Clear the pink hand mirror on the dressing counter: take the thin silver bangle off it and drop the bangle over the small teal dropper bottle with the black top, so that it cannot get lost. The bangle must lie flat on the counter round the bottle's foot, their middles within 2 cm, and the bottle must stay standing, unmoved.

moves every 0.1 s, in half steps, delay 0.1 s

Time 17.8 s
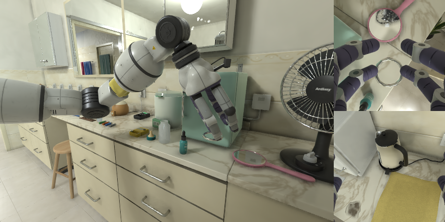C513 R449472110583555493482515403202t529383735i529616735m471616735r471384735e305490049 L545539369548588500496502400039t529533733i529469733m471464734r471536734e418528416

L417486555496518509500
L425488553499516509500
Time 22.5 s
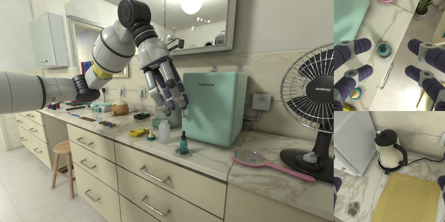C513 R449472110583555492481515403202t529383735i529616735m471616735r471384735e306490049 L510523381542590492480500402068t529547734i529453734m471453734r471546734e394513444

hold
hold
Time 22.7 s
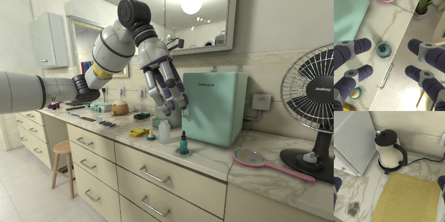C513 R449472110583555493481515403202t529383735i529616735m471616735r471384735e306490049 L510522381542590492480500402068t529547734i529453734m471453734r471546734e394513444

hold
hold
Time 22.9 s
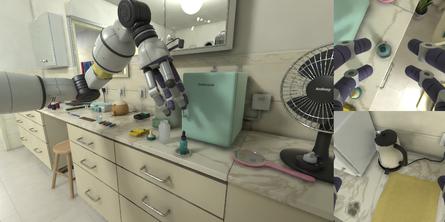C513 R449472110583555492481515403202t529383735i529616735m471616735r471384735e306490049 L510523381542590492480500402068t529547734i529453734m471453734r471546734e394513444

hold
hold
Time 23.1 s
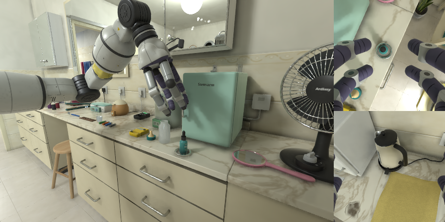C513 R449472110583555492481515403202t529383735i529616735m471616735r471384735e306490049 L510523381542590492480500402068t529547734i529453734m471453734r471546734e394513444

done
